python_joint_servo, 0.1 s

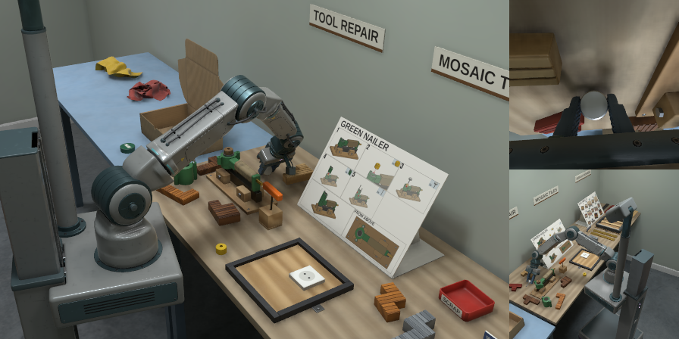R joints -17 61 22 77 24 38 86, 564 435 24, -13 56 -82, -97 -22 0, 34. Torso joints 561. Base. Camera -5 -1241 980, 26 84 -48, 95 -30 0
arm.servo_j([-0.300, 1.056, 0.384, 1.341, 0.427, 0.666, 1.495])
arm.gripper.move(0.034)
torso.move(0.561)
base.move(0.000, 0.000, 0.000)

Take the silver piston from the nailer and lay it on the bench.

arm.servo_j([-0.302, 1.071, 0.382, 1.336, 0.430, 0.654, 1.495])
arm.gripper.move(0.000)
